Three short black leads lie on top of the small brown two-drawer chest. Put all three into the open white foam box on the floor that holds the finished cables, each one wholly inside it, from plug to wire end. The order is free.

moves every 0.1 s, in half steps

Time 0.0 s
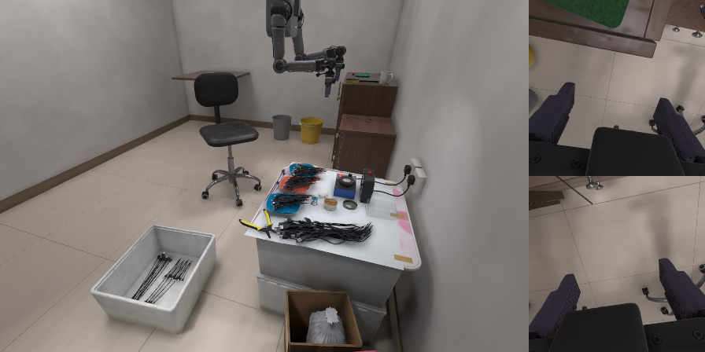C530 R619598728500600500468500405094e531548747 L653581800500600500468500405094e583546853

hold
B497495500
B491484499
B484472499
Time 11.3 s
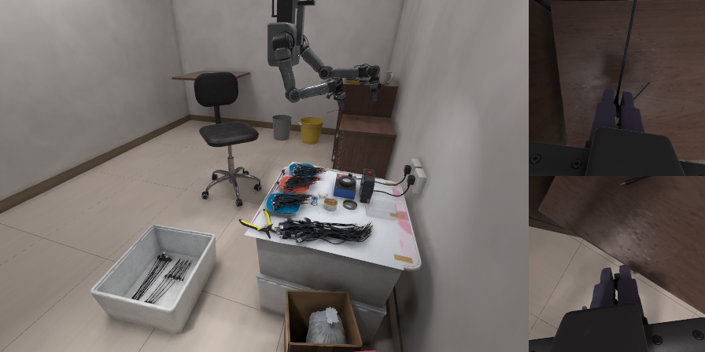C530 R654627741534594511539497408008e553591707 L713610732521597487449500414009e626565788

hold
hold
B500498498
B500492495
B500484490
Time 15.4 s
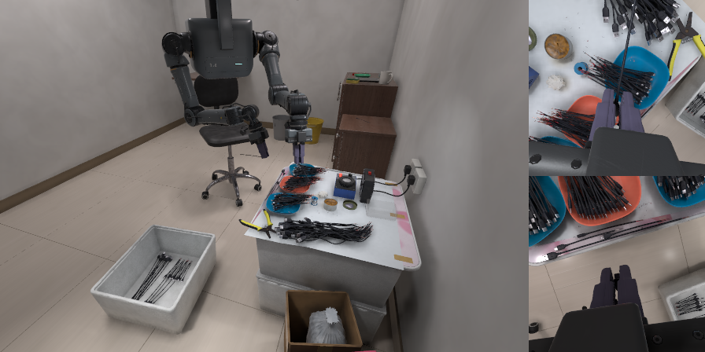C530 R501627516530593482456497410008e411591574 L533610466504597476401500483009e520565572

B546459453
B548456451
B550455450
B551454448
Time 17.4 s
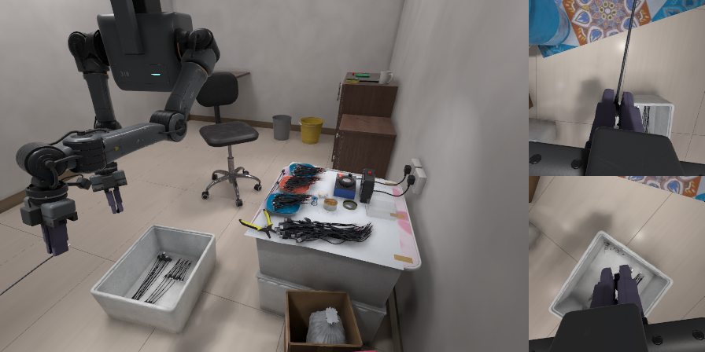C530 R381627415516593469415497447008e333591511 L382609356491597477407500537009e424565451

hold
hold
hold
hold
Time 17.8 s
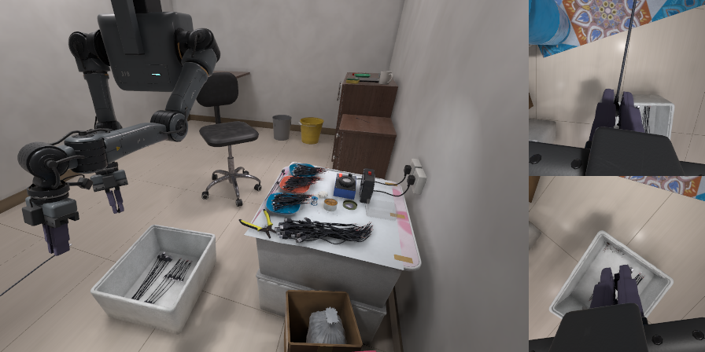C530 R381627415516593468415497447008e333591511 L382610356491597477407500537009e424565451

R502500500
hold
hold
R498498502 L499502504
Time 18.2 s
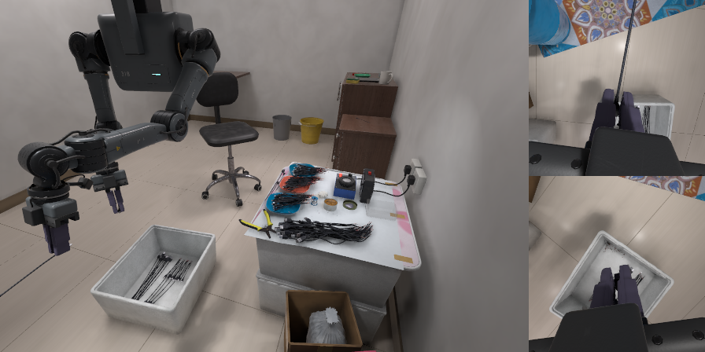C530 R382627415516593468415497447008e333591510 L382610356491597477407500537009e424565451

R492484513500508500500 L504514531
R486470529502516500500 L508530562500498500500
R483472542504518501500 L511542586500496500500
R480480548504522501500 L512548596500496500500
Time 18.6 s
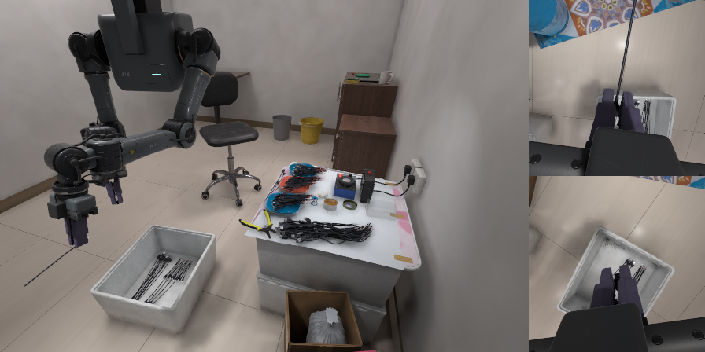C530 R379621422513594468410498457008e332593515 L384616370491597476406500535009e427576461

R478492546502524502500 L514548597500496500500
R479504542502524502500 L512546594502496500500
R479518542502522500500 L512546594502496500500
R478530544502522500500 L514548595500496500500
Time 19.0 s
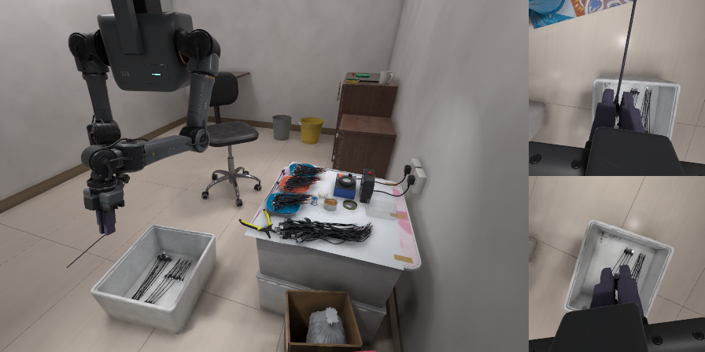C530 R374623432506594468403497474008e323594521 L388627391492597476405500532009e434588480

R478540546500524500500 L514548597500496500500
R478546544500524500500 L512548596500496500500
R479550542500522500500 L512548596502496500500
R481554542500522500500 L512546594502496500500
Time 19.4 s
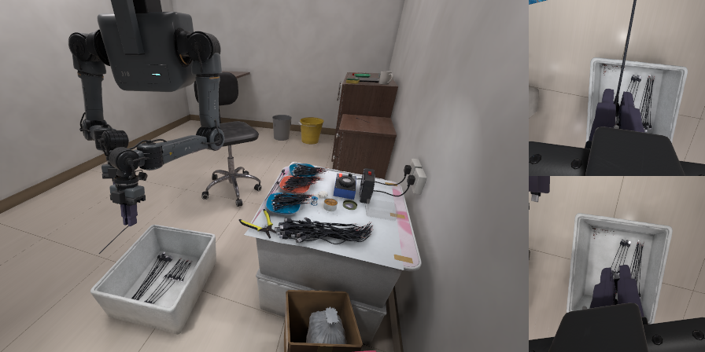C530 R369634442500594467400497492008e308593524 L391637413492597476404500529009e445594498

R480556544500522500500 L512546594500496500500
R478556544498524500500 L514546595
R478554544498524500500 L514546595500496500500
R479550542498522500500 L512546592
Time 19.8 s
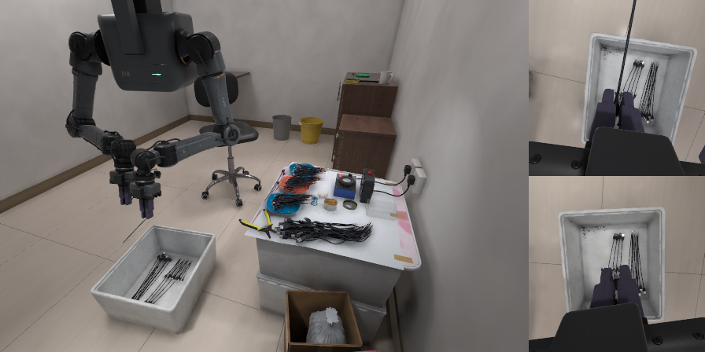C530 R364646452493594466401497511008e295588522 L394647434493597475404500526009e460593510

R481542538498520500500 L511542584500498500500
R484532534498518500500 L511536574500498500500
R487524527500514500500 L509528560
R490516519500510500500 L506522545502498500500
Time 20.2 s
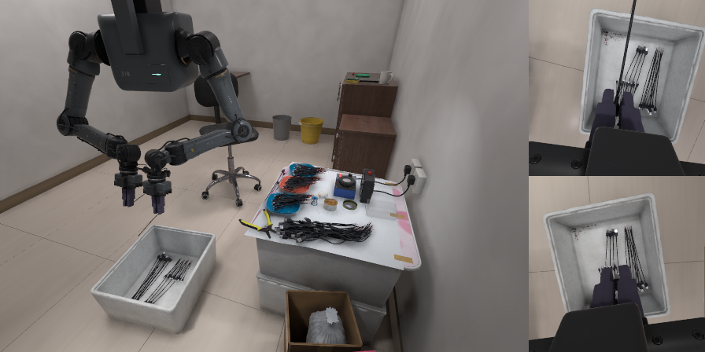C530 R361653459489594466403497523008e288585519 L396655450494597475403500525009e474590513

R495508511 L503512525
hold
hold
hold
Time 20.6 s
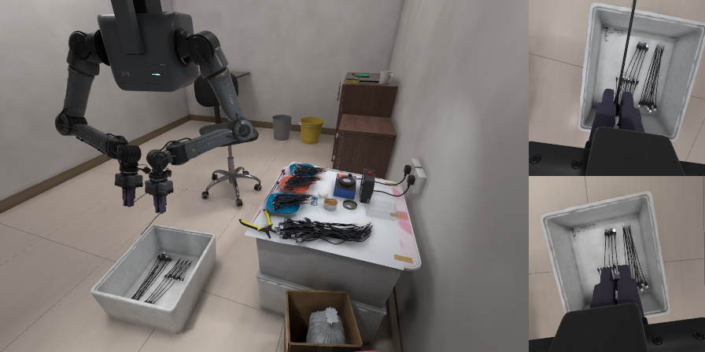C530 R361653459489594466403497524008e288585518 L396656451494597476403500524009e475589513

hold
hold
R500502500 L500502500
R500508500e499508496 L500508500e505506495
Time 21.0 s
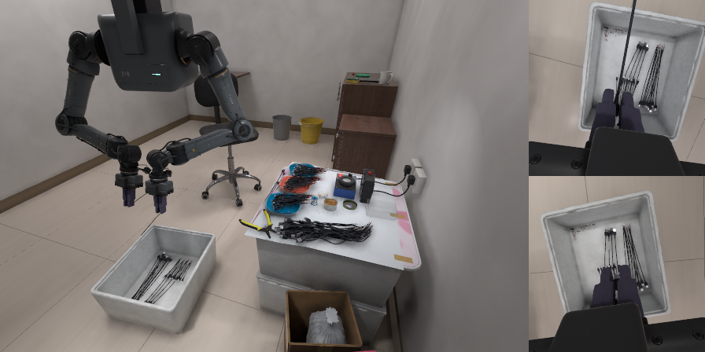C530 R361654460489594466403497524008e288585518 L396656452494597476403500524009e475589513

R500516500e499518496 L500518500e505518495
R500526498e500528500 L500526498e502528500
R500534500e502536502 L498534500e500536502
R500542502e502540500 L500542502e500540500
